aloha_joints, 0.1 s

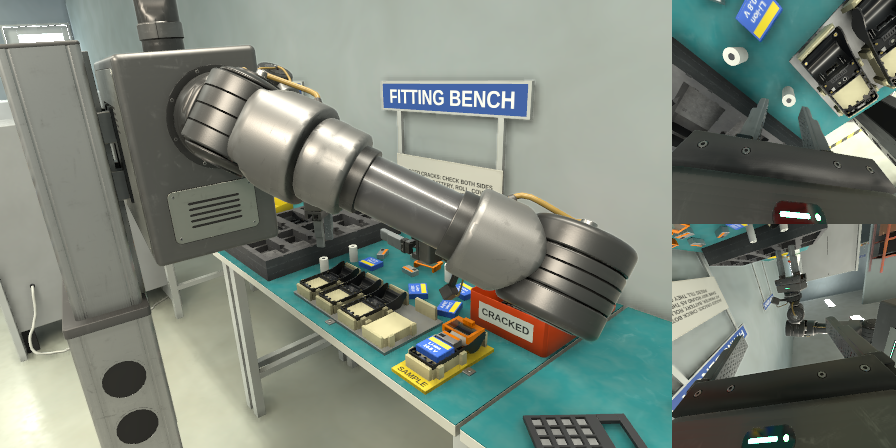R joints 55 51 -91 108 1 33 54, 441 -87 215, 0 100 0, -100 0 0, 110. L joints 92 36 -119 122 -64 -13 -59, 410 246 96, 0 -1 -100, -79 -62 1, 44. Torso joints 684. Base. Camera -94 -799 553, 43 84 -34, 87 -48 -8
[1.609, 0.621, -2.082, 2.131, -1.123, -0.223, -1.026, 0.40, 0.954, 0.892, -1.592, 1.878, 0.013, 0.584, 0.944, 1.00, 0.684, 0.000, 0.000, 0.000]

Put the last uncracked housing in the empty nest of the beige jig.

[1.627, 0.776, -2.099, 2.087, -1.119, -0.193, -1.028, 0.40, 0.953, 0.892, -1.593, 1.875, 0.014, 0.587, 0.944, 1.00, 0.684, 0.000, 0.000, 0.000]
